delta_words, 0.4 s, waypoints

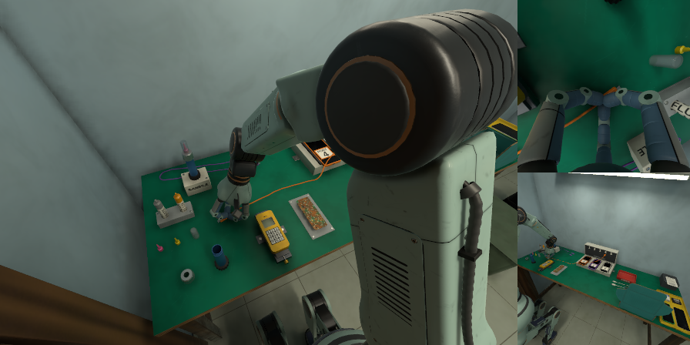R -94 553 319, -28 94 -20, -89 -17 42, 1, tips 0 -8 133, 6 4 131, -9 6 133. Base. Camera 558, 0 75 67, 100 0 0

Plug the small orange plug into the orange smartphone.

R right 6 up 51 away 6 close 1t500503498i499498499m505497496 B500500500
